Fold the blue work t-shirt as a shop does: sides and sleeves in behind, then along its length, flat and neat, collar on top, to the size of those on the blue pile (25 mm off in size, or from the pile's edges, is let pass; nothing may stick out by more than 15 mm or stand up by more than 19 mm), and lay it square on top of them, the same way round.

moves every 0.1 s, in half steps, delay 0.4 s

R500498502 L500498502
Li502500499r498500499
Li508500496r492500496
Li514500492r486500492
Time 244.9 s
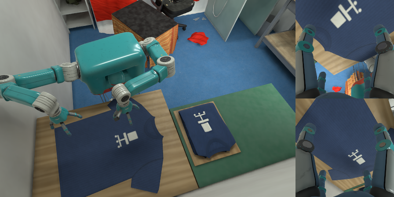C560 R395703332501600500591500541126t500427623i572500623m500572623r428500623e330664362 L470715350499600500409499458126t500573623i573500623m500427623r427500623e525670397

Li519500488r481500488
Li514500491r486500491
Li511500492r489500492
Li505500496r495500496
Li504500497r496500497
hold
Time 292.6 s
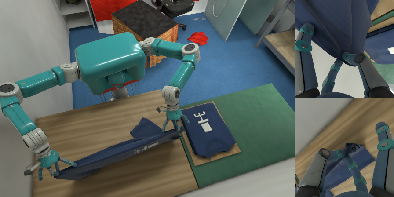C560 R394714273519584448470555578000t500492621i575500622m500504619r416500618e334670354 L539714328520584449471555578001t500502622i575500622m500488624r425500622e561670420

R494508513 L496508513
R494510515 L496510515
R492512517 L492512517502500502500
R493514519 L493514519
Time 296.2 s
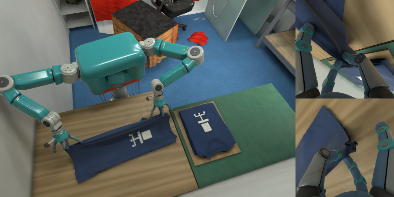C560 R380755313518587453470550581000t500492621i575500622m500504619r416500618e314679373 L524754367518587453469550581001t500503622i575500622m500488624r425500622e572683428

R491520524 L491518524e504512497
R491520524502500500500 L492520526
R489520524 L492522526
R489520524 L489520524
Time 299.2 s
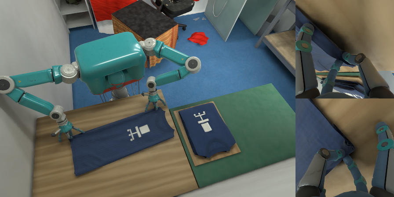C560 R372776334516589456469547583000t500492621i577500621m500504619r416500618e311682377 L516776388516588456469547583001t500503622i577500621m500488623r423500621e572698424

Rt500494500i506500495m500510501 Lt500507500m500491501
Rm500502500r498500498 Lt500504501r496500497
Rt500501500 Li502500498r497500497
Ri501500499m500502501 Lt500504502i502500498r497500497
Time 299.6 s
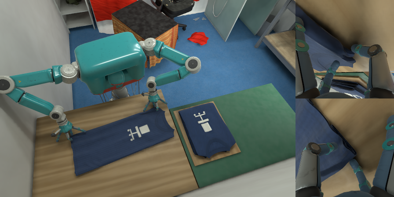C560 R372776334516589456469547583044t500470623i592500612m500528622r407500611e311682377 L516776388516588456469547583043t500529622i591500613m500472623r409500613e572698424

Li502500498
Lt500505502i502500498
Rm500503501 Li502500498
Lt500506502
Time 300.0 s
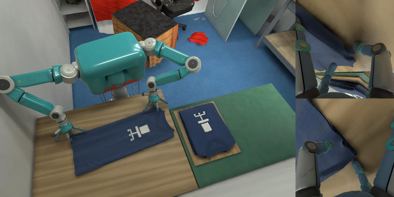C560 R372776334516588456469547583050t500467623i595500609m500531623r404500609e311682377 L516776388516588456469547583050t500531622i592500612m500467623r406500611e572698424

hold
R500496502m500504501 L500498502
R500494502502500502500 L498496502502500500500t500507501
R498488502504500501500 L499490504506500501500
R499484504507500503500m500502500 L499486504507500503500
R499480506509500503500m500499500 L499480504509500503500t500499500
R499476506511500504500 L497476505512500502500t500496499
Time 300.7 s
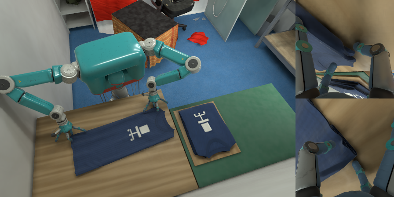C560 R372776335516589456469547583050t500468623i596500609m500532623r404500608e311681377 L516776388516588456469547583050t500531623i590500614m500467623r404500609e572698424

R497474505513500506500 L497472505513500504500
R501472504515498506500m500499499 L497472505515500506500
R502470502515498506500 L499472504515498506500t500499500
R502470500515496506500m500499500 L498474502515496506500
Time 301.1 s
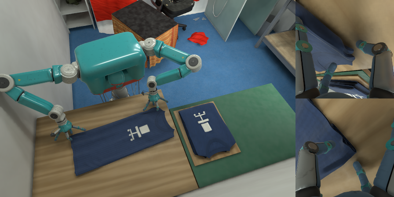C560 R371773335515591461468542585053t500468623i596500609m500535624r404500608e311681379 L516773389515591461468542585056t500537624i590500614m500467623r404500609e572694425

R502472500513492504500 L496476499513492506500
R506472499509488505500 L493476497509488505500
R510472497507486505500 L491476497507486505500
R511474494509486505500 L491476495509486505500
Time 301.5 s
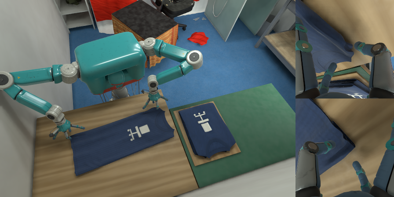C560 R371767336510596472465529589051t500468623i596500609m500533623r404500608e310679380 L515767391511596473466529589052t500533623i590500614m500467623r404500609e572686426

R515474492509486505500 L489478494509486505500
R517474491509486507500 L487480492509486505500
R521474489509486507500 L485480492509484505500
R522474487509486505500 L482480491507484505500
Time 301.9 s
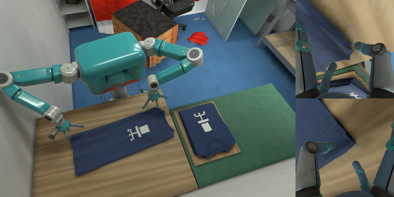C560 R373761336509598480456522587051t500468623i596500609m500532623r404500608e311679379 L513762390508598481456521587052t500533623i590500614m500467623r404500609e571683426

R524474484507484505500 L480482489507486505500
R526476484507486505500 L478482489509486505500
R530478481509486505500e531490461 L478482487509486505500
R530478481509486505500 L478486487507486503500e481490481
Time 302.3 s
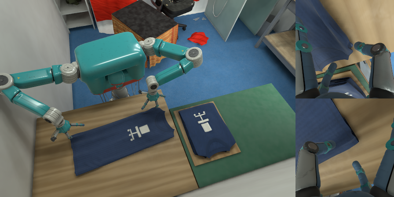C560 R376757334506599487447514584051t500468623i596500609m500532623r404500608e314678374 L511759389506599487447514584052t500533623i590500614m500467623r404500609e569681424

R528478482505488505500 L478488489507488503500
R524484484505490505500 L480488489507490503500
R520488487505492503500 L485492492505492503500
R515490490504494501500 L491494493503494504500
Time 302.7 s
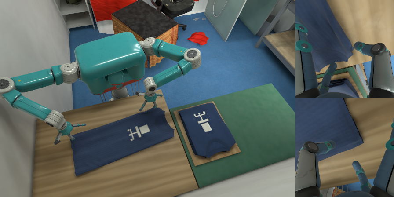C560 R382752331504600494438507578051t500468623i596500609m500532623r404500608e319677366 L506755386503600494438507578052t500533623i590500614m500467623r404500609e566680420

R509492495 L493494497
R506494497 L494496499502498500500
R502496500500500500500
L500498500500500500500
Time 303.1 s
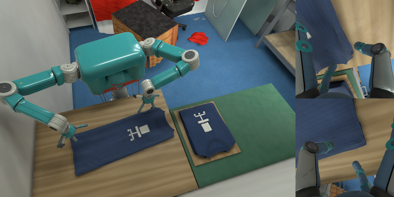C560 R388749327500600498431501573051t500468623i596500609m500532623r404500608e325676360 L502753384501600499432502573052t500533623i590500614m500467623r404500609e562679416

hold
hold
R502498500500498500500 L498498500
R508498497 L494498499500498500500
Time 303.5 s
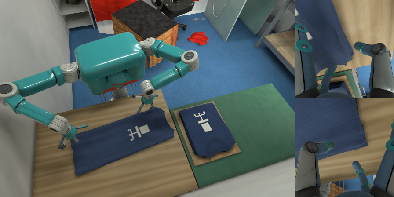C560 R390748326500600500430500572051t500468623i596500609m500532623r404500608e327675358 L500753383501600501430500572052t500533623i590500614m500467623r404500609e561679415

R515498494500496500500 L490498498500496500500
R521498491500494500500 L485496496500494500500
R528496488500492500500 L481496493498492500500
R536498484500490500500 L476498491498490500500
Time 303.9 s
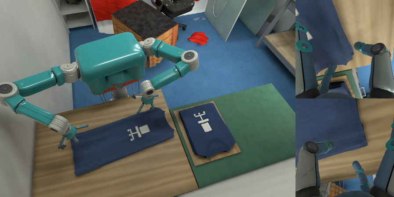C560 R390748326500600500430500571051t500468623i596500609m500532623r404500608e327675358 L501753383500600500430500572052t500533623i590500614m500467623r404500609e562679415

R544498481500488500500 L470498488500486500500
R549498478498486500500 L466498487500484500500
R555498478498482500500 L463498485500484500500
R561500475500480500500 L459498486500482500500
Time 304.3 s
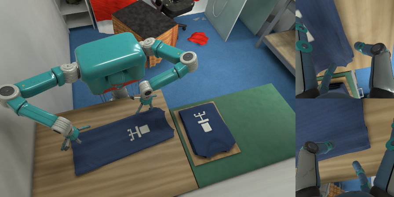C560 R395748324500600500427500568051t500468623i596500609m500532623r404500608e331675354 L497753381500600500427500569052t500533623i590500614m500467623r404500609e559679413

R563500474500480500500e564498466 L457498484500480500500
R565500474500480500500 L457498482500478500500
R563500476498478500500 L457498482498478500500
R562502479498478500500 L457500484498480500500e458498476
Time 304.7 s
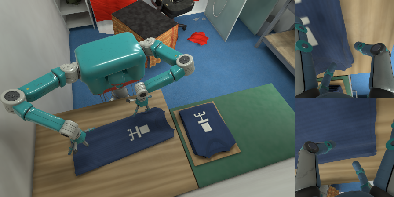C560 R406748319500600500420500560051t500468623i596500609m500532623r404500608e341675347 L490753378500600500420500560052t500533623i590500614m500467623r404500609e553680408

R558500479500478500500 L459500486500480500500e458498478
R556502480500478500500 L461500486500478500500e461502480
R554504482500480500500 L461500486498478500500e461502482
R553504486500480500500 L461500486498478500500
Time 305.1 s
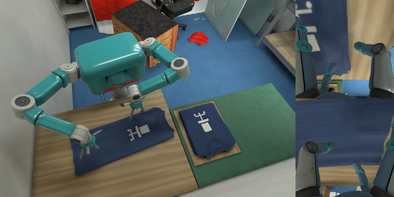C560 R422749313499600500410500544051t500468623i596500609m500532623r404500608e358676338 L480753374500600500410500544052t500533623i590500614m500467623r404500609e543680400

R549504489500478498500 L464500487500478500500
R547504487498478498500 L466500487500480500500
R545504489498478500500 L468500487498480500500
R543506491500478500500 L468502489498478500500
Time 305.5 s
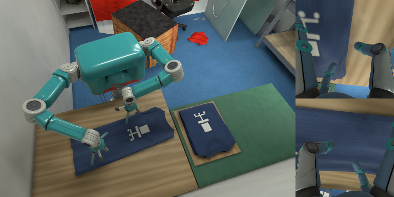C560 R433750309499600500405499531051t500468623i596500609m500532623r404500608e368678336 L472754371500600500405500531052t500533623i590500614m500467623r404500609e536680397

R542506494500478500500 L468502491500478500500
R538506496500480500500 L468502491500478500500
R536508499500480500500 L470502490500478500500
R535510501500478500500 L472504490500480500500
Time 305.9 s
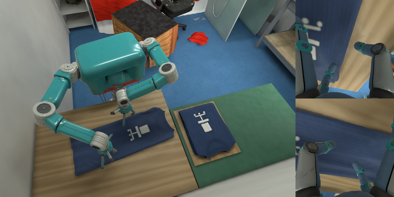C560 R443752306500600500401500515051t500468623i596500609m500532623r404500608e378682334 L464755367500600500401500515052t500533623i590500614m500467623r404500609e529681394

R531510501500478500500 L474504490498480500500
R529508504500478500500 L474504490498478500500
R527508506498478500500 L474504492500478500500
R526512508498480500500 L475506494500480500500
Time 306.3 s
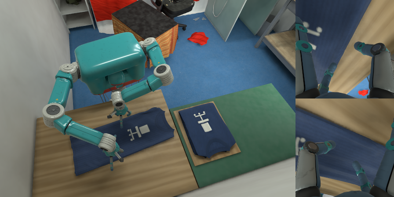C560 R452754305500600500400500499051t500468623i596500609m500532623r404500608e387685333 L458756365500600500400500498052t500533623i590500614m500467623r404500609e522682392

R522518509500482500500 L479512493498482498500
R518524509500486500500 L481520495498486498500
R514532510500488500500 L483530494500488500500
R511538508500490500500 L485538496500490502500
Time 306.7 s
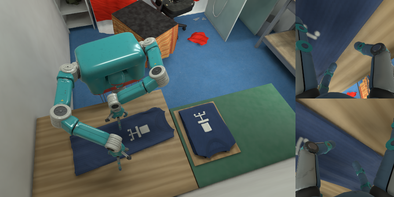C560 R459757305499600500402499482051t500468623i596500609m500532623r404500608e394688334 L452757363500600500402500482052t500533623i590500614m500467623r404500609e515683391

R509536509500490498500 L490538498500492500500
R507532507500492498500 L492534499500492500500
R505524507500494500500 L492526499498494500500
R503520506500496500500 L494518499498496500500
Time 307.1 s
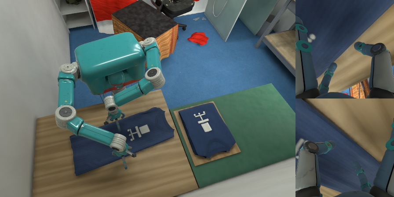C560 R463763307499600500405499470051t500468623i596500609m500532623r404500608e398692334 L448762361500600500405500470052t500533623i590500614m500467623r404500609e510686389

R501512504 L496512501500498500500
R501504504500498500500 L498506500500498500500
R500500502
L498498502e502506500
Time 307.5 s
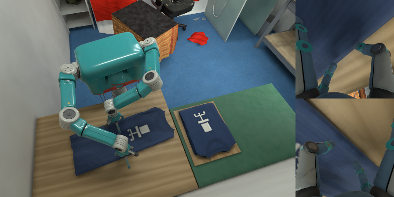C560 R465771308500600500407500464051t500468623i596500609m500532623r404500608e400697334 L446771360500600500407500464052t500533623i590500614m500467623r404500609e507692389

Le502506500
hold
R500498502 L500498502
R500506502 L500508502
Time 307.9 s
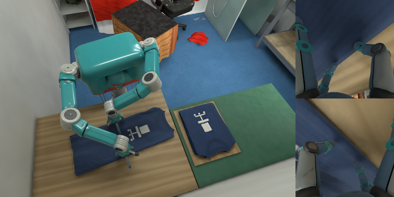C560 R465773309500600500407500463051t500468623i596500609m500532623r404500608e401698334 L445772360500600500407500463052t500533623i590500614m500467623r404500609e506693388

R498516502 L500516502
R498518502 L500518500
R498516502 L498516500
R500514500 L498514502
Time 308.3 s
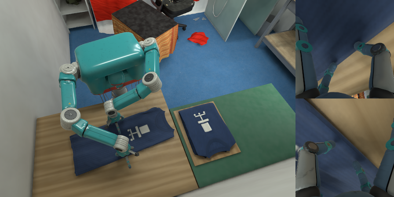C560 R465773309500600500407500463051t500468623i596500609m500532623r404500608e401698334 L445772360500600500407500463052t500533623i590500614m500467623r404500609e507693388

R500512500 L500512502
R498508502 L500508502
R498506502 L500504502
L500506502m500501500
